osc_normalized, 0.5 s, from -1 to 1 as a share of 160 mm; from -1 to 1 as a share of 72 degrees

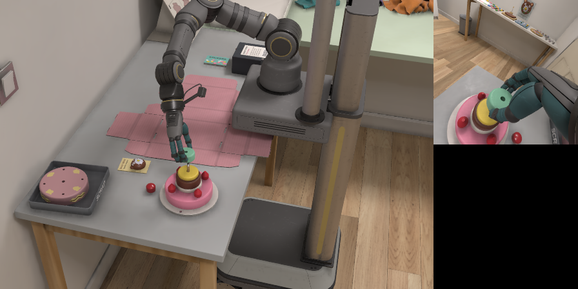R 239 449 160, -34 0 -94, 0 100 0, 39, tips 13 12 105, 18 64 106, 4 65 105. Base. Camera -126 1564 1120, 19 -76 -62, -97 -25 1

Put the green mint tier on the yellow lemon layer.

[-0.013, 0.006, -0.026, 0.000, 0.000, 0.000, 0.41, -0.002, 0.006, 0.001, 0.000, 0.000, 0.000, 0.000, -0.006, 0.001, 0.000, 0.000, 0.000]
